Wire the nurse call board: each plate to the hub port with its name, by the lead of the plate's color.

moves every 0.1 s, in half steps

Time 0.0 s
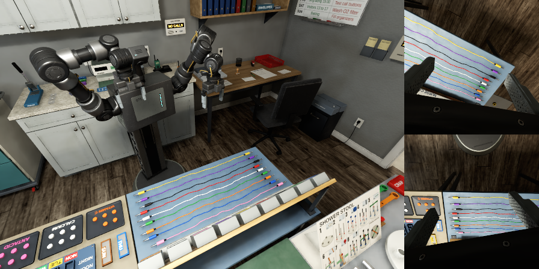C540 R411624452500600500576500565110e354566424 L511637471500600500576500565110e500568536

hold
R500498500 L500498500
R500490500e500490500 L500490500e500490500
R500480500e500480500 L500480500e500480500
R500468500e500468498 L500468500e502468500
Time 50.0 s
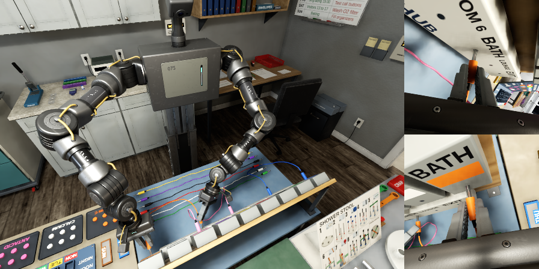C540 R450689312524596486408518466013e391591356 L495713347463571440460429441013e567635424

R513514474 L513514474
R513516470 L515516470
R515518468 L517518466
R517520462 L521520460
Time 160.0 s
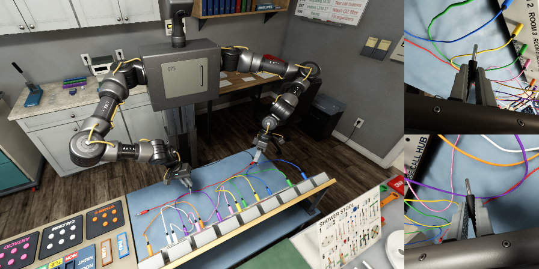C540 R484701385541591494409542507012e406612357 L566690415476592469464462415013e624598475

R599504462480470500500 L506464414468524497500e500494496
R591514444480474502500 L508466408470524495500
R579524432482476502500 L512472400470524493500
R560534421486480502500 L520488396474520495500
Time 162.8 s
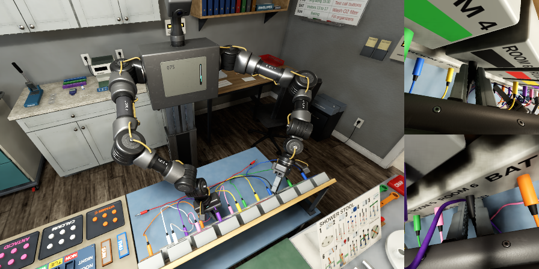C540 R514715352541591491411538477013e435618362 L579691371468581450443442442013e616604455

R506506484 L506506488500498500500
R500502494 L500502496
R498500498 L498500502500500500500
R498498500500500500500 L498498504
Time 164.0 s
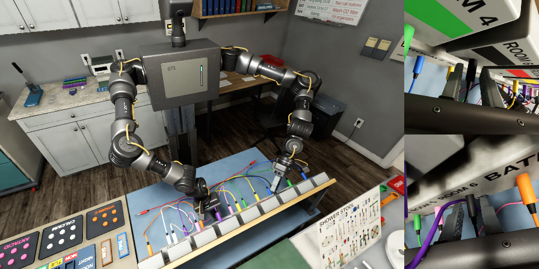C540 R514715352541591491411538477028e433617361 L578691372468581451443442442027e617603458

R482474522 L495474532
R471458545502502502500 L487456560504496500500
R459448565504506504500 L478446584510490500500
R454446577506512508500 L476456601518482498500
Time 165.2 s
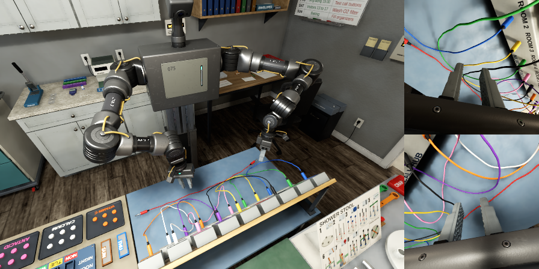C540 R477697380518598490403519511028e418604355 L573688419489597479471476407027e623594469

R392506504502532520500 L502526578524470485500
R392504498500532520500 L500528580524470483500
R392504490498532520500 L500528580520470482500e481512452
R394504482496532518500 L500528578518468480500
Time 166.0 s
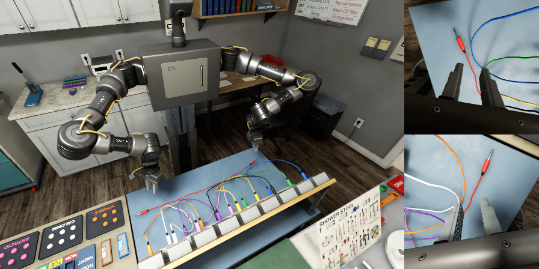C540 R436699374490598484414499550028e400600355 L573699449517599503511501401027e615602452

R415544466486530512500 L513550538504466478500
R439550475486526510500 L512546520502470482500
R466542487488520506500 L510532510502476486500e469522465
R490526494492512502500 L508518504502486492500e479506474
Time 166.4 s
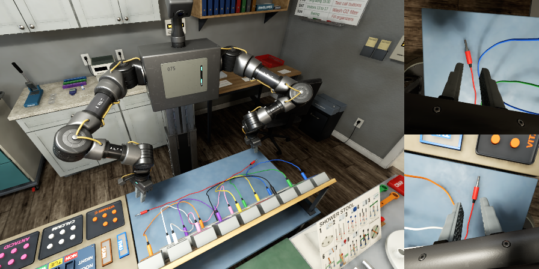C540 R423707369480596478424499565028e396606357 L576708454528596509531500405027e608610445

L504508502500494496500
R500500500
hold
L500498500
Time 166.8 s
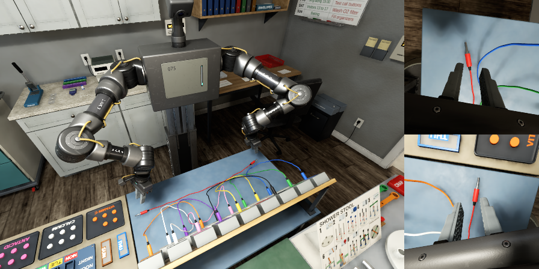C540 R422709369480595477426500567028e396607357 L576709454529595510533500406027e607611443

R500506500500500502500 L502506500
R498526498498500504500 L506524502502500498500
R494548496494500506500 L510548504504500492500
R492574494490500508500 L514574504504500486500
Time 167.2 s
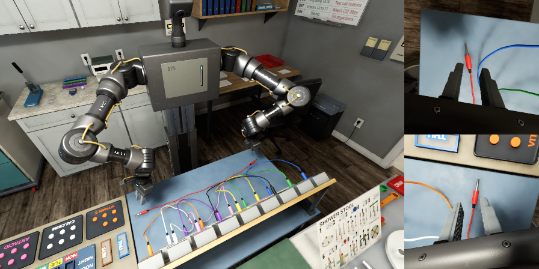C540 R422713368477594476426499567028e398611357 L577713455531594511533500406027e606614443

R492586494484500512500 L512586504506500480500
R494586498478500518500 L506584502509500474500
R500572504474500523500 L498572500511500470500e397580448
R506560506472500523500 L494560500511500468500e385570442
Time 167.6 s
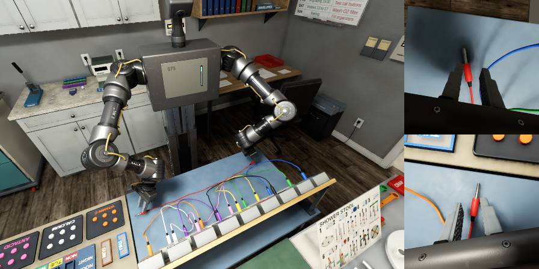C540 R421729368467587464426499567028e410627362 L579729455546587517533501406027e592629437

R506550506474500523500 L494550498509500470500e387560452
R504536502480498516500 L496536498507500476500e413546472
R502520502488500510500 L498520500506500484500
R500510500494500504500 L500510500
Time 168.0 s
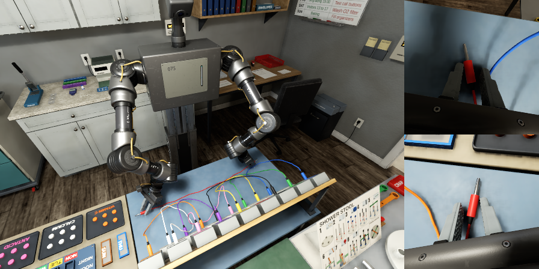C540 R421737368458578453426500567028e424639370 L578737455560577522534500406027e575639430

hold
R500500500 L500500500
hold
R500498500500500500473 L500500500500500500473
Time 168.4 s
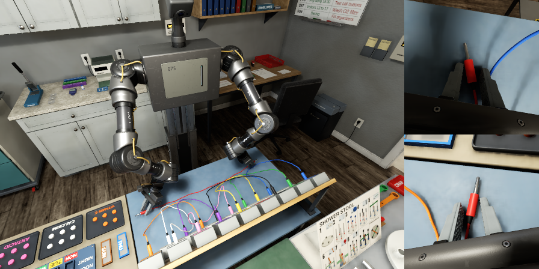C540 R422737368457577453426500567028e425639371 L578737455560577522534500406027e574639430

hold
R500500500
hold
L500500500
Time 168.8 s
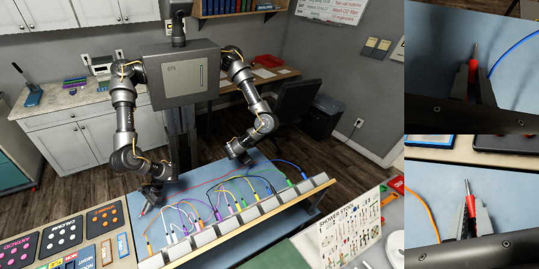C540 R422737368457577452426500567013e425639371 L578737455560577522534500406012e574639430

R502488502504498498500e506480488 L498490500500502502500
R506470504512494496500e503454470 L496478498500504506500
R516454508522488490500e489430456 L496472498502510514500
R526448513528486487500 L498476498505514524500
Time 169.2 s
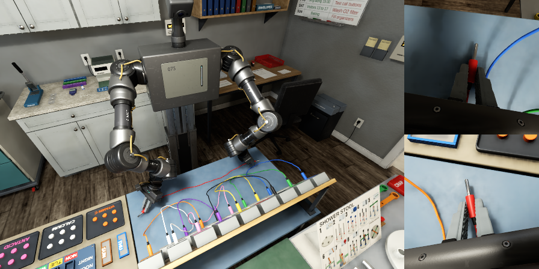C540 R424731369463583458422497563013e425632366 L577734454557580520529503404012e577636430

R538444519532484483500 L498476496505518530500
R549444523534484481500 L498474492505518532500
R557444527534484481500e445438473 L498474490503518534500e583444536
R561442529534484479500 L498474486503518534500e591450556
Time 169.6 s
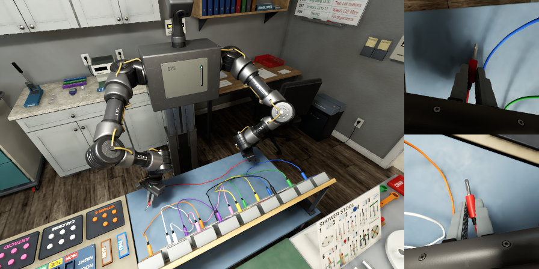C540 R433720374477594474415494553013e416618359 L577729453540590516516511402012e591626433

R569442533532484477500 L500474484501518534500e594458574
R575440534531486475500 L500472482499518534500e590462584
R585440536529486475500 L502470480497516534500e582464590
R591442538527486473500 L502470478495516534500e572466594
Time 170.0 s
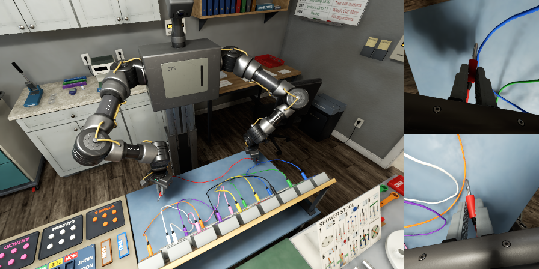C540 R448708381495600493410498543013e409608356 L577723449520597512502512401012e608618449

R601446540523484471500 L503470474493516532500e562464589
R607448540517486470500 L503468474491518532500
R611456538513486470500 L503468470489518530500
R613462538507486470500 L503466470485518530500
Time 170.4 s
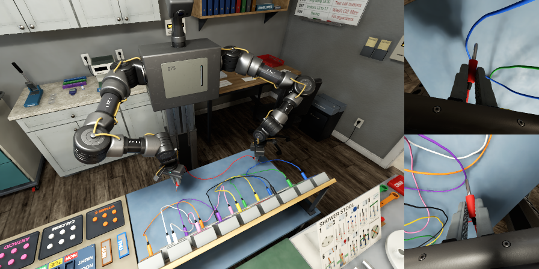C540 R472698389517598505407514533013e413605355 L577716443498600503487502401012e620609468

R617466537503486472500 L505464466481518528500
R617468535497488472500 L507462466479518526500
R619470533493488474500e568508507 L509462464474520521500
R619470529491486474500e574502510 L509462462472520517500
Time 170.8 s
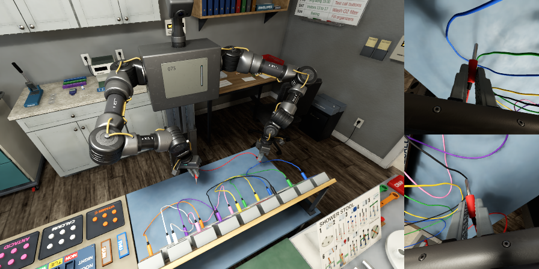C540 R492693396531595505408529526013e422607356 L579710436484598490476486404012e624605478

R618470519487486476500 L513462462470520513500
R618468509486486478500 L517464460470518511500
R618470493484486478500 L519470458468518507500
R618470479484486480500 L521478454468520503500
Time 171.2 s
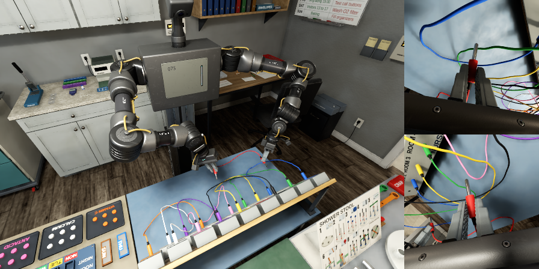C540 R518686396546589499412546511013e439606359 L583703427475592471464463414012e626601491

R615472463482486482500e552490513 L525490451468520499500
R609474452482486484500e548486513 L527498447468520497500
R605478438484488484500e542486513 L527508445468520495500
R601484430484488486500 L527516443470522495500
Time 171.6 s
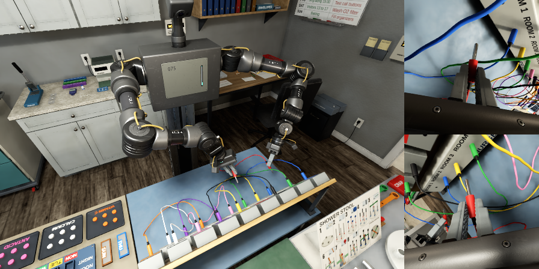C540 R537682387554584495416554500013e447604361 L587703418473586457453449428012e626603492

R588498422486490488500 L529526437472520495500
R578514414488490490500 L532532429476518495500
R556524419492494494500 L531532435484512494500e489526452
R537524435 L525526445492506496500
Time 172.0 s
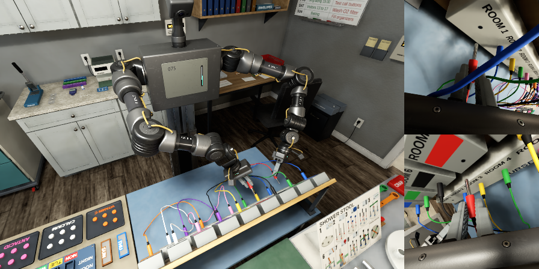C540 R552684372559581492419558491013e453606365 L594709405471581449444442441012e624608486

R515518460 L515516466
hold
hold
hold
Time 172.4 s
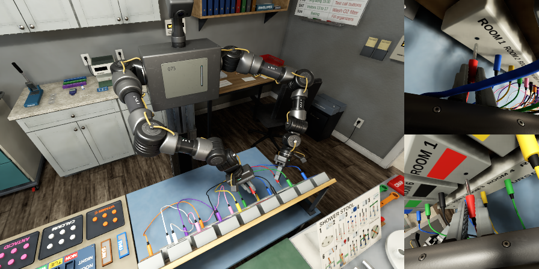C540 R553686369559580492419558490013e455607366 L595711403471580448443442441012e623610482

hold
hold
hold
hold
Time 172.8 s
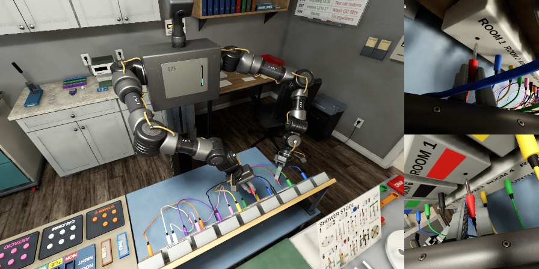C540 R553686369559581492419558491013e454607366 L595711403471580448444442441012e623610482

R498500500
hold
hold
hold
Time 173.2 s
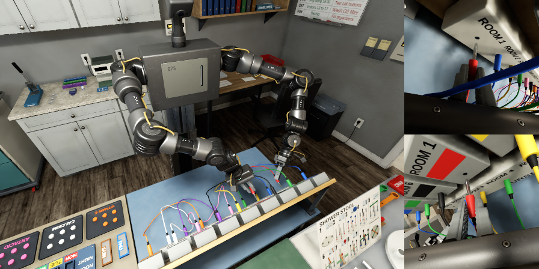C540 R553686369559581492419558491013e454607366 L595711403471580448444442441012e623610482

hold
R500500498 L500500498
R504504496502502500500 L504502496500502500500
R508506492 L506504492
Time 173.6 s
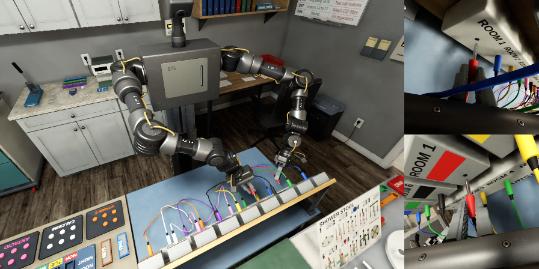C540 R553687368559581492419558492013e455607366 L595711402471580448443442442012e623610482

R512510486502502502500 L510508484
R512510478 L512510478
R511514476 L511512476
R511514474 L513514474
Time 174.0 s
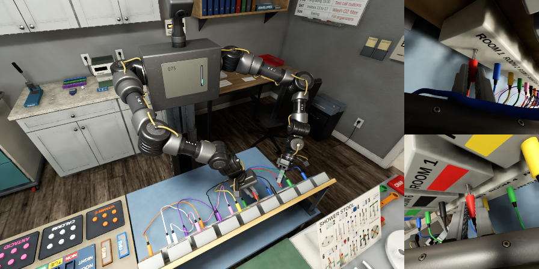C540 R556689365558581493418557492013e457608367 L598713398470580449443442442012e622611479

R511514472 L511514474
R515518464 L513514470
R517520462 L517518466
R519522460 L519518464
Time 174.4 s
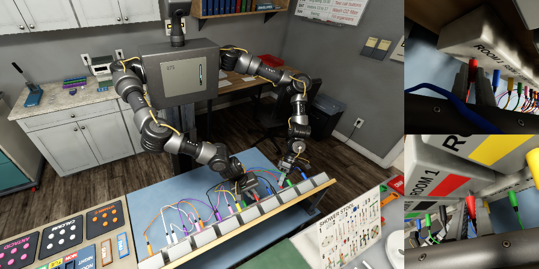C540 R557690363558581494419557491013e460609369 L599715395470581449443442442012e620613474

R519522458 L517518466
R517520458498504500500 L515516470
R513514470500502500500 L515514470498498500500
R509512476 L515512474
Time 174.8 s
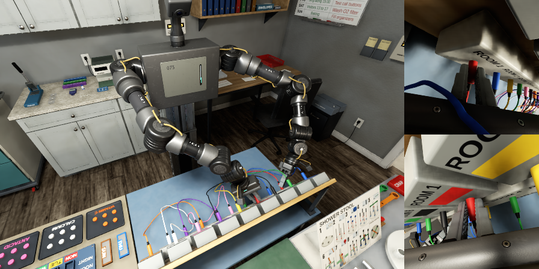C540 R558691360558581495419557491013e462611371 L599715394468580450443441442012e620614472

R506506488500502500500 L510506484498498498500
R500502498 L506502494500498498500
R498498502 L502498500500498500500
R494496506500500500500 L500496502
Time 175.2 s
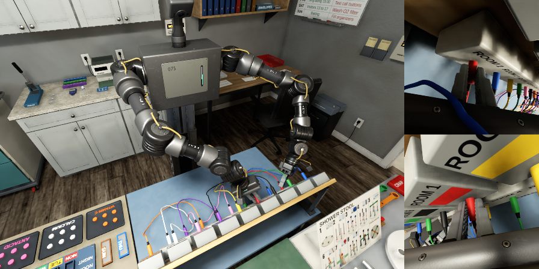C540 R558691360558581495419558492013e460610369 L599715394468581450444442442012e620613473

hold
hold
R498498502500500500500 L500496502 B500500500
hold
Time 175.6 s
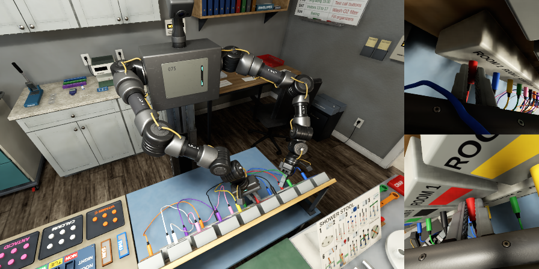C540 R558691360558581495419558492013e460610369 L599715394468581450444442442012e621613474

hold
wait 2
R496498502500500500514 L500496502500500500515
hold
hold
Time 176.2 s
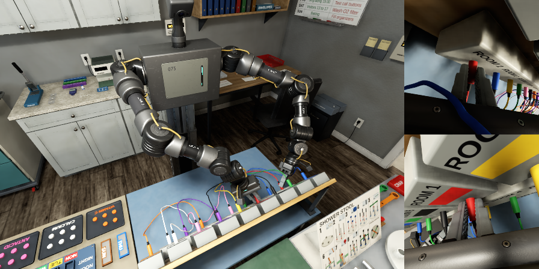C540 R558691360558581495419558492015e460610369 L599715394468581450444442441016e621613474

hold
hold
hold
R496494506 L498496506
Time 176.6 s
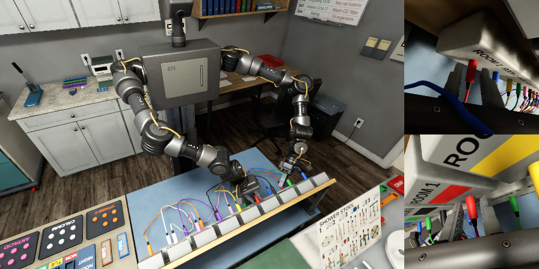C540 R557691360558581495419558492027e459610369 L599715395468581450444442442027e621613474

R482478520 L496484520
R467460539 L491468540
R455446561 L483454560
R448448577502500502500 L476448575
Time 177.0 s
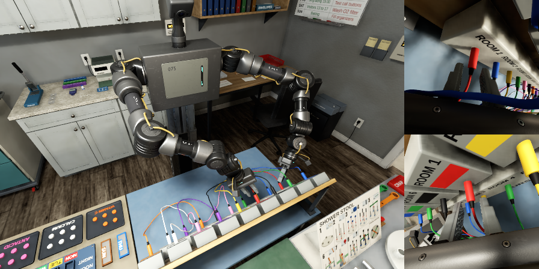C540 R552685367558581495419558492027e453607365 L598709401468581450444442441027e623609481

R442460589506500504500 L474452581502500502500
R440478591510500506500e472486485 L474458583506502504500
R436496595514500508500e476494489 L476462585512502506500
R436508593516500508500 L476466587514500508500
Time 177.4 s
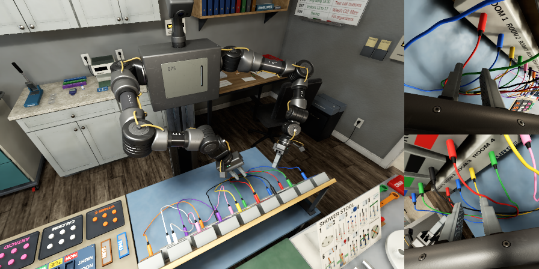C540 R541679384556583499417556495027e447604361 L593701417467582453444443440027e626602496

R432516595518500508500 L476468591518500510500
R432520595518500510500 L476468593520500510500
R432520595518498510500 L476468593520500510500
R442516585516498510500 L478474583518500510500
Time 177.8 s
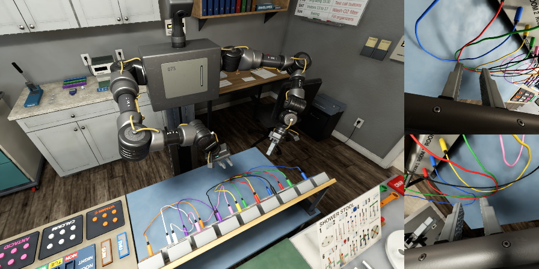C540 R527682403551585509414551501027e443608361 L588694435462585463448448433027e626596509

R453514567514500508500e496514502 L483482564514502508500
R471510543 L489488540510502506500
R486506520504500502500 L496494520
hold
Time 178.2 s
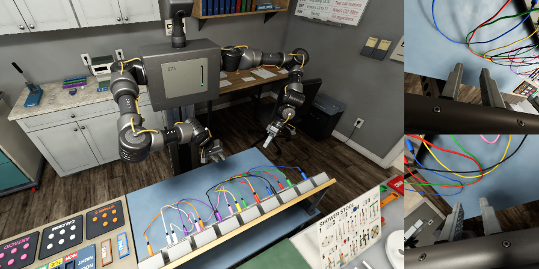C540 R520684413548586514413548504027e442610361 L586691445459586469450450429027e625594515

L500500500
hold
hold
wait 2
R498498502 L498500500
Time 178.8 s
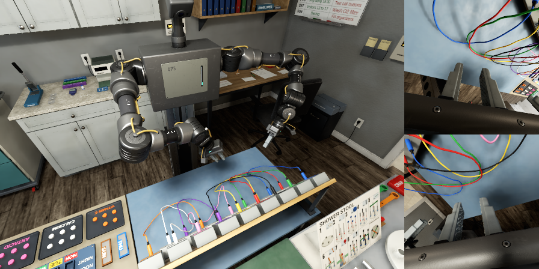C540 R521684413548586514412548504027e442610361 L586691445458586470450450429027e626594515

hold
hold
hold
hold
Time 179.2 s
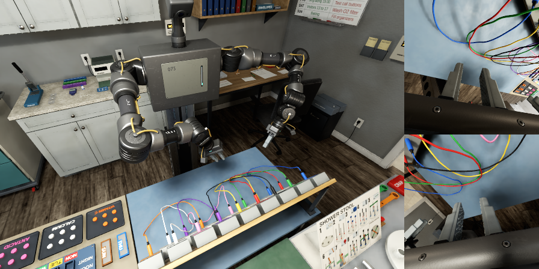C540 R520684413548586514412548504027e442610361 L586691445458586470450450429027e625594515

hold
R500500500
hold
hold
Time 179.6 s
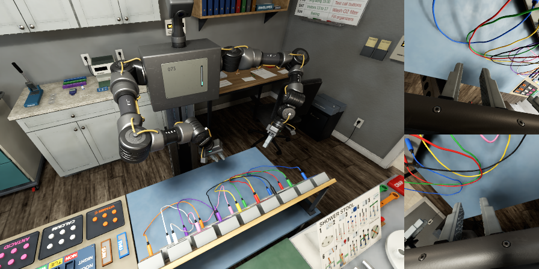C540 R520684413548586514412548504027e442610361 L586691445458586470450450429027e625594515

hold
hold
hold
hold
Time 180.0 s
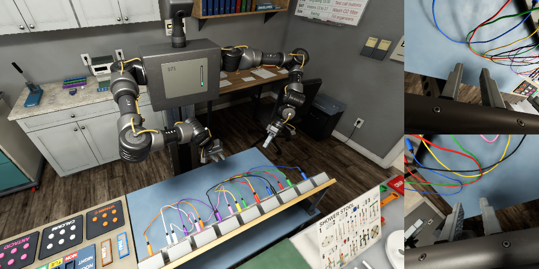C540 R520684413548586514412548504027e442610361 L586691445458586470450450429027e625594515

done
